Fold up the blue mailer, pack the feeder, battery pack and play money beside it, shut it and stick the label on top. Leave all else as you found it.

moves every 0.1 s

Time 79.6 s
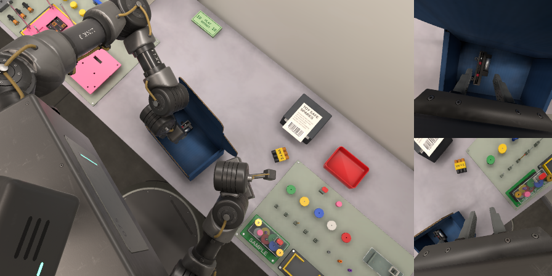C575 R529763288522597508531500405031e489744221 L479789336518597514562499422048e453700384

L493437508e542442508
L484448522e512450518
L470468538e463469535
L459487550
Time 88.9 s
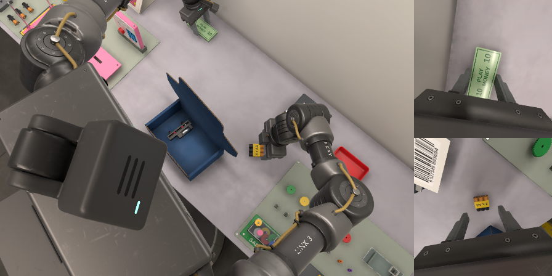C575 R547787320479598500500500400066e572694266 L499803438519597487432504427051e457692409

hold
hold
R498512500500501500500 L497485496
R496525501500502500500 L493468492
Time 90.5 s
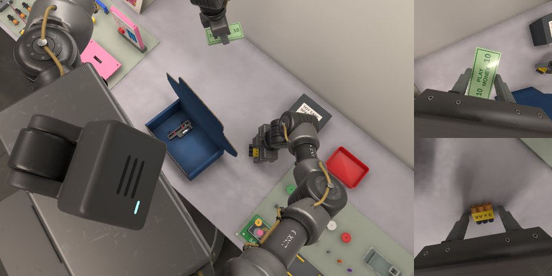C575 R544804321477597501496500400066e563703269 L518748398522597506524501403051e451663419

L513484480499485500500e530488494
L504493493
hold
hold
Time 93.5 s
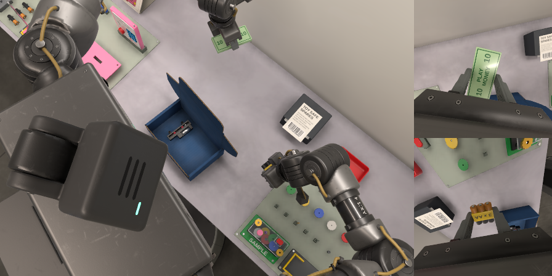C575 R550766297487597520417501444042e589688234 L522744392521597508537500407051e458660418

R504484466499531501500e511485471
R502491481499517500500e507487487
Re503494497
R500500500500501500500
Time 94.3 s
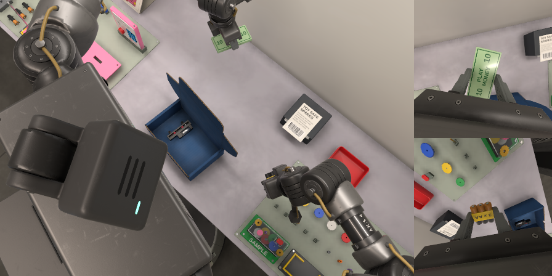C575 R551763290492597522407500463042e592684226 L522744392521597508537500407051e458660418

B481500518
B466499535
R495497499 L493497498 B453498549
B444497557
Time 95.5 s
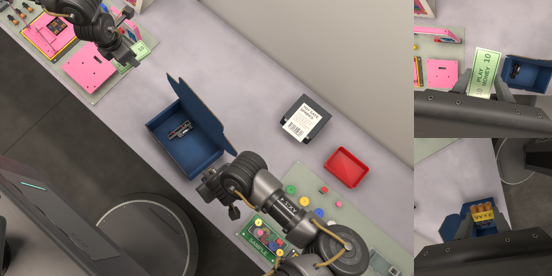C575 R506763289486597518422500438042e564684240 L448744378518597514562500422051e380660384

L504501501500500501500
hold
L497498498
hold
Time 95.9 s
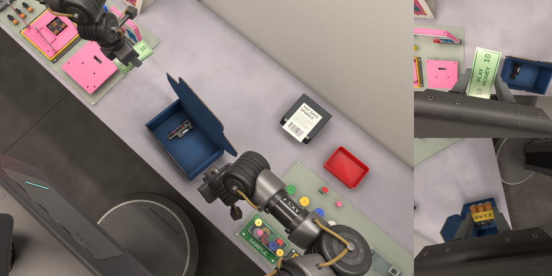C575 R507763289486597518422500438042e564684240 L449744378517597515562501422051e381660385

hold
hold
hold
R499500501
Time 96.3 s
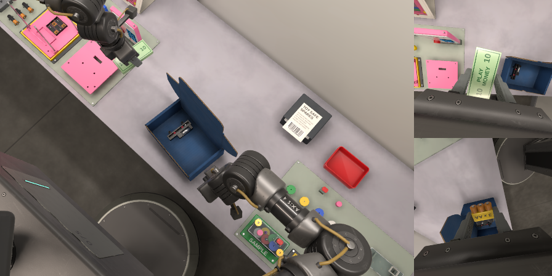C575 R507763289486597518422500438042e564684240 L449744379517597514562500422051e381660384

R491504511
R483509524
R475515539
R471518548500499500500
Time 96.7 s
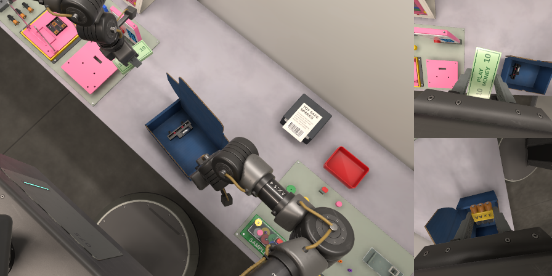C575 R500768300485597518422500437042e558687249 L449744378517597515562501422051e381660384

R468521551
R468524549
R474536538e462518529
R483549525
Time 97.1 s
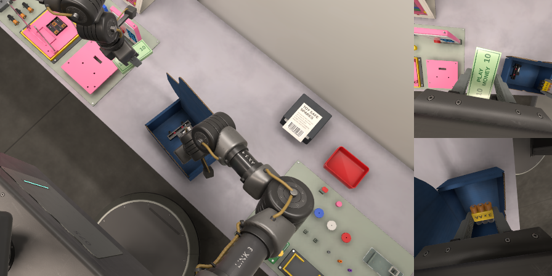C575 R489780318485597517423500437042e543694265 L449744379517597514562500422051e381660384

R493555512
R498555503
R501545499
R501533499
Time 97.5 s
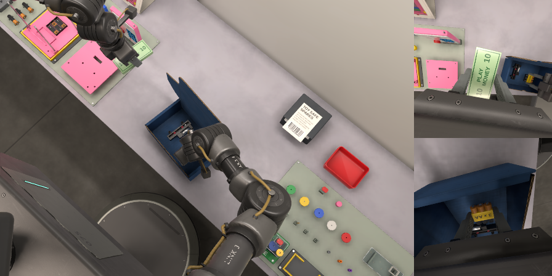C575 R488800320485597518422500437042e533704265 L449744379517597514562501422051e381660384

R501517499500500499500
R500507499
hold
hold
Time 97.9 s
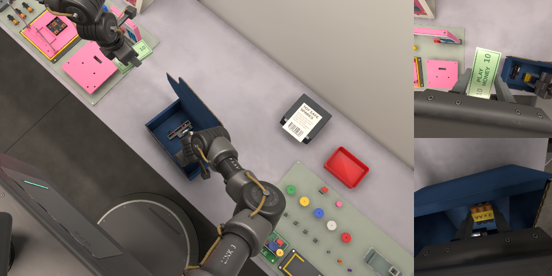C575 R488803320486597517423500437042e531707264 L449744379517597514562500422051e381660384

hold
R501499500500500500514
hold
R500500500
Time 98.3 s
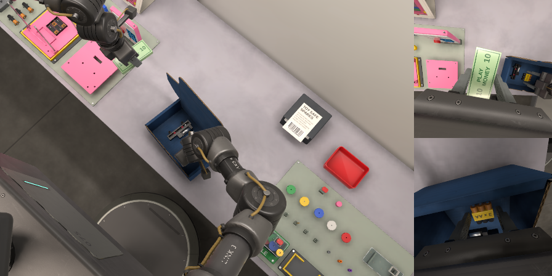C575 R488803320486597517423500437056e531707264 L449744379517597514562500422051e381660384

hold
R500491499 L499507495
R500474499e512486503 L496520486
R500455500e518476505 L493535476
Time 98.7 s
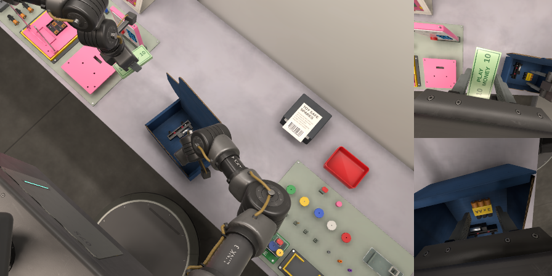C575 R488796320486597518422500437056e533705265 L448749375517597514562500422051e381663384

R500441500e520469508 L490547468
R500432500501500502500e524465505 L495550461
R501429499504500504500 L507546455
R509439490507499507500 L524534453
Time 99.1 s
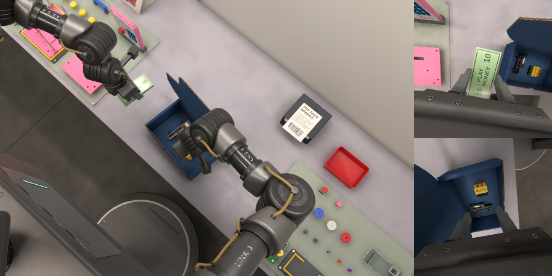C575 R488770320483596522422501437056e543692266 L447769359517597514562500422051e386677381

R525456474510499509500 L539520452500499500500
R539474460511500510500 L550509452
R547489451510500510500 L554505452e576507478
R549497449509500509500 L553504453e577499474
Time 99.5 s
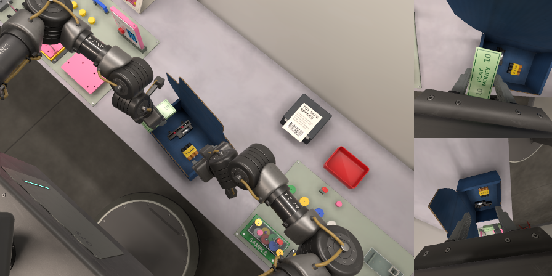C575 R503760304471589535423500437056e562689240 L467773340517597514563500422051e412685374

R549499449510500509500 L551504454e572499468
R544490462510500509500 L548510456e565499464
R539476483509500508500 L545519460e554506461
R528473500507500506500 L534533471e533520465
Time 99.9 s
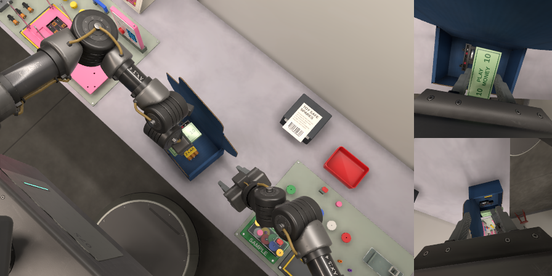C575 R520754291462580546423500437056e570685206 L486779322517597515563501422051e438685359

R514485505 L517548485e507535474
R502496503501500501500 L504551498
R498500502 L498543502
L497527502
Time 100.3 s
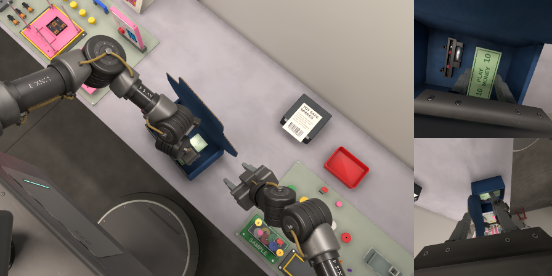C575 R522752293461579548423500437056e571683203 L488797320517598514563500422051e440697350

L499512500
hold
hold
L499500501
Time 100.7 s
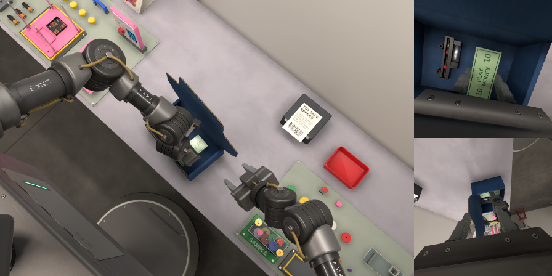C575 R522752292461579548423500437056e571683203 L489799320517597514563500422051e439699349

hold
hold
R499499500 L498500500
L497499500
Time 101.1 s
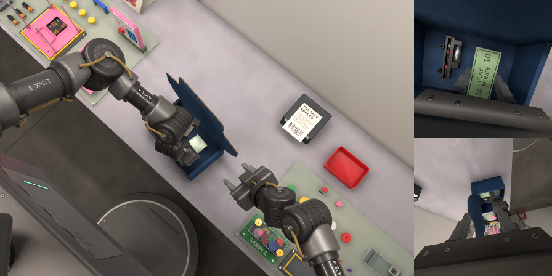C575 R522752292461579548423500437056e571683203 L488799320517597514563500422051e439699350

R499499501
hold
hold
hold
hold
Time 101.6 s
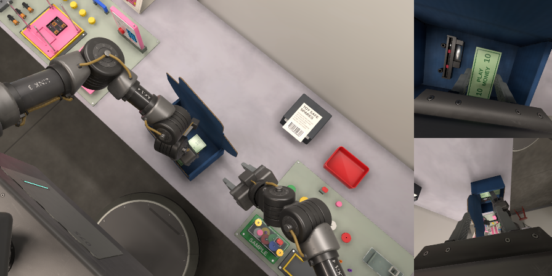C575 R522752293461579548423500437056e571683204 L487799321517597514563500422051e439699350

L500500500500499500514
hold
hold
hold
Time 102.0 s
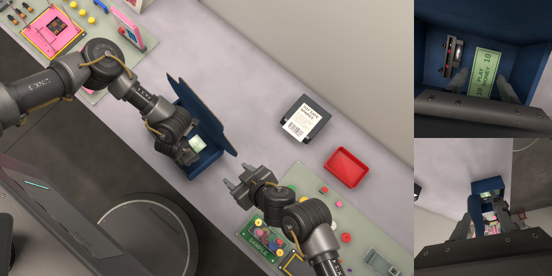C575 R522752293461579548423500437056e571683204 L487799321517597515564500423065e439699350

L499495500
L499479500
L496461502
L489448508
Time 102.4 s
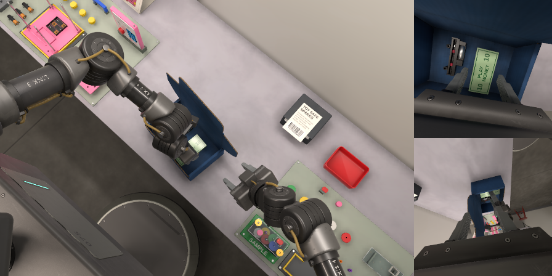C575 R522752293461579548423500437056e571683203 L487791321517597515564500423065e439695353

R499500500 L477450518
L462466533
L451486543498498501500e450482539
L446498547495490504500
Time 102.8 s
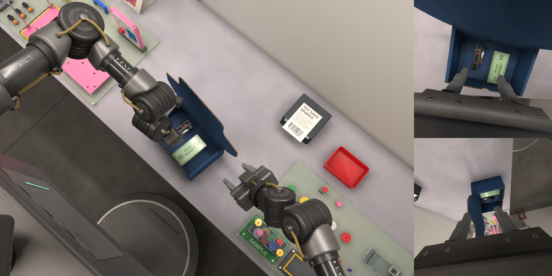C575 R522752292461579548423500437056e571683204 L474777332517597514564500423065e427685367

L450500544490480507500
L453500541485470510500
L456500540482463512500
L458500538479460511500
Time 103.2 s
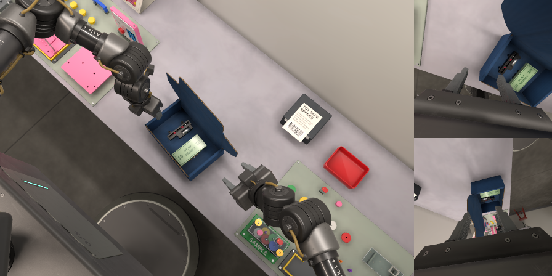C575 R522752293461579548423500437056e571683204 L455777350502600500588498453065e406681377

L463496537478459508500
L478485533477460502500
L495472530477460498500
L512461526477460494500
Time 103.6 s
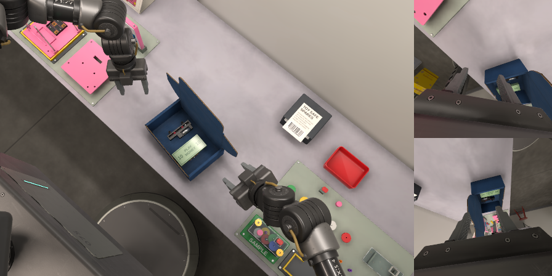C575 R521752293461579548423500437056e571683204 L446771364506595469600497508065e387679381

L521456523477460493500
L524455521478461493500
L520461518481468494500
L512476511489481496500e485497499
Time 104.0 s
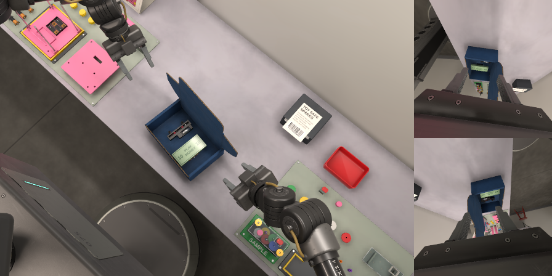C575 R522752293461579548423500437056e571683204 L454754372535581453581499558065e377677381

L504492503496493498500e493497500
hold
L501500499
hold
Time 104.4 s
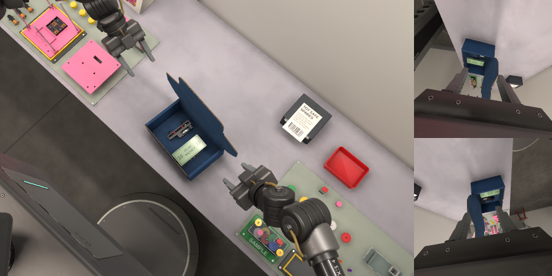C575 R522752293461579548423500437056e571683204 L455752373539579452577500564065e375676381

hold
hold
L500501500
hold
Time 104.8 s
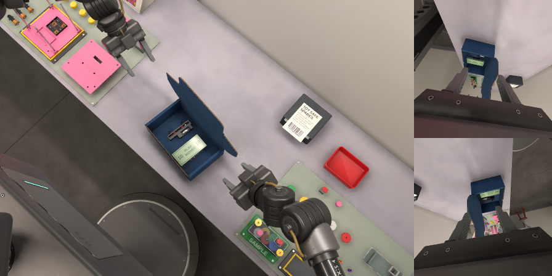C575 R522752293461579548423500437056e571683204 L455752373539579452577500563065e375676381

hold
hold
hold
R485510507497500497478
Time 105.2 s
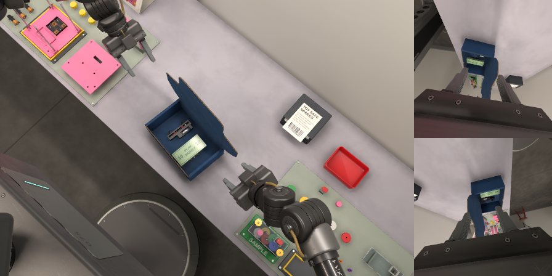C575 R522752293461579548423500437056e571683204 L455752373539579452577500563065e375676381

R470521514493500494500
R459528521491499493500 L500500500
R457529524490500492500e480518567
R457531525490500491500e473516572
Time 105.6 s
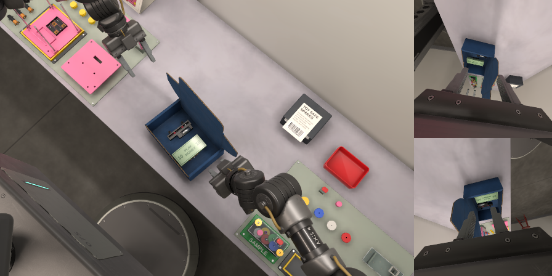C575 R508762300468586538423499436034e566690224 L455752373539579452577500563065e375676381

R460532526490500490500
R465533528490500490500
R469534530490500491500
R473539529491500492500
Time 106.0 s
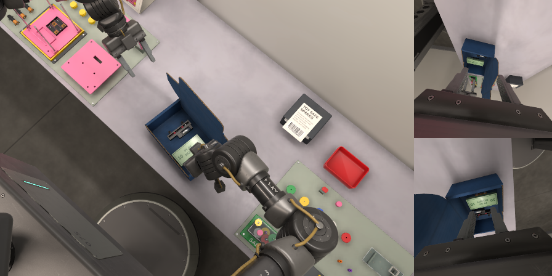C575 R493775312479594526423500436034e551696252 L455752373539579452577500563065e375676381

R478544524492500494500
R486544516496500496500
R493540507
R498529502e487512501 L501499499
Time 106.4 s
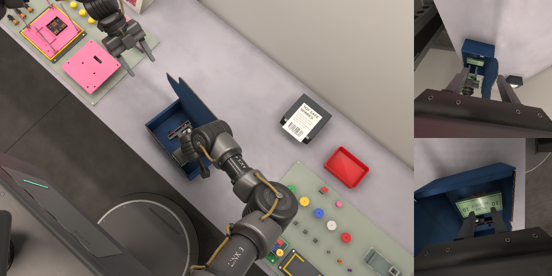C575 R487793319485597518423500436034e536704263 L455752373539579452577500563065e375676381

R501518500
R503509502
R504503503
R506502504
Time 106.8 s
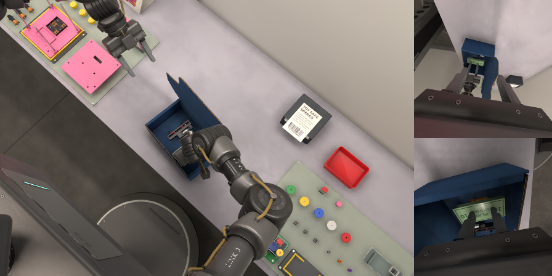C575 R487797320485597519423500436034e534705263 L455752373539579452577500563065e375676381

R506502504
R505498502
R503491500
R503475497
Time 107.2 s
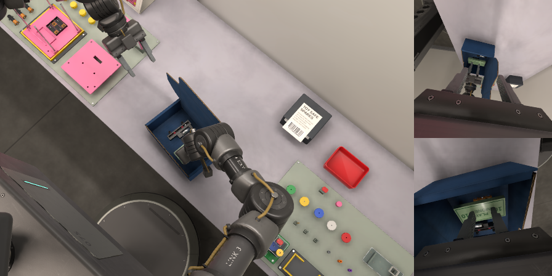C575 R489796321485597519423500436034e535704264 L455752373539579452577500563065e375676381

R504461493
R511454486502500502500
R517455478505500505500e541480472
R524459472508500508500
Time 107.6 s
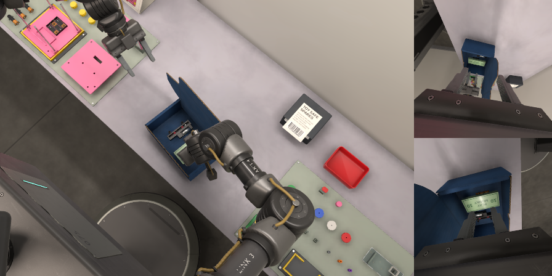C575 R492779316482596522423500436034e546697258 L455752373539579452577500563065e375676381

R528463468510500509500
R532466467511500510500
R534467469511500510500
R536468472510500509500
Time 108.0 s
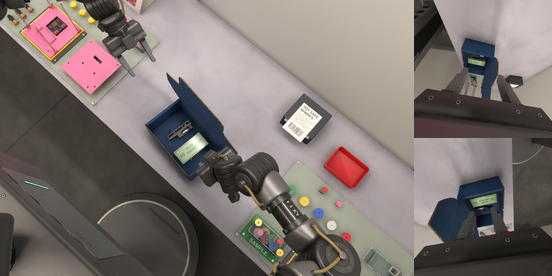C575 R504765303471589536423500437034e563692232 L456752373539579452577500563065e375676381

R539469475509500508500
R540472477509499508500
R537475480508499507500e513480445
R524484487505500505500e507486466
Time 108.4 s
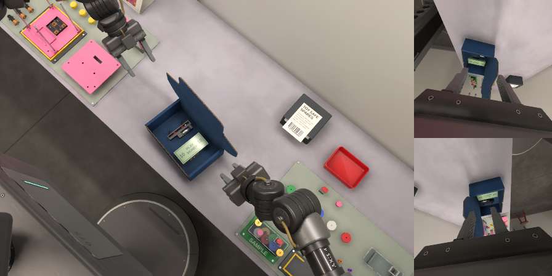C575 R520754294462581546423500436034e571684207 L455752373539579452577500563065e375676381

Re503493487
hold
hold
hold
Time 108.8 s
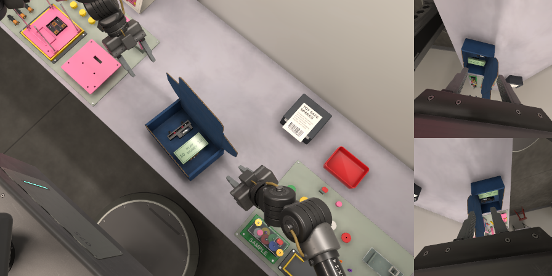C575 R522752293461579547423500436034e571683204 L455752373539579452577500563065e375676381

hold
R501500498
R502500498
hold
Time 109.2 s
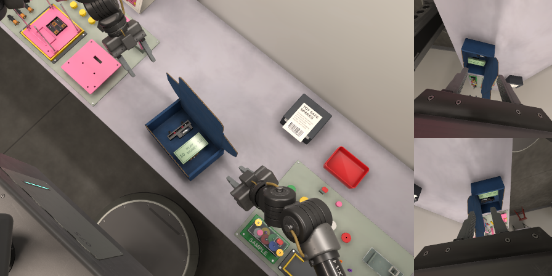C575 R522752292461579547423500436034e571683204 L455752373539579452577500563065e375676381

hold
hold
hold
hold
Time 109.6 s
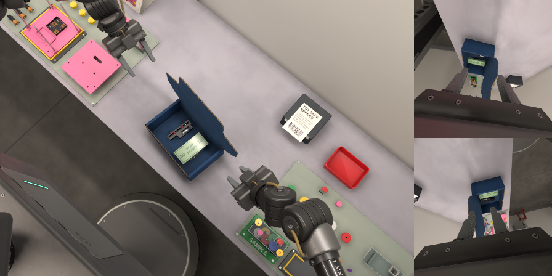C575 R522752292461579547423500437034e571682203 L455752373539579452577500563065e375676381

R498495518504500503500 L512503509500500500485
R495490538508500505500 L525507519499500499500
R491491553509500507500 L536511526
R488497557509501508500 L539514527499500499500
